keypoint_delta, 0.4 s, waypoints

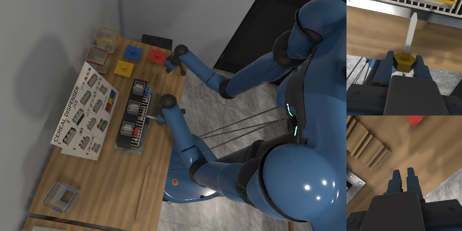R 172 1089 725, -12 98 13, 72 0 69, 14. L 120 1030 374, -1 100 0, 18 0 98, 40. Base. Camera 1179, 17 92 36, 98 -18 0

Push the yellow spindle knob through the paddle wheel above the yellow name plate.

R500500500 L471492534500501490505501508 B500500500
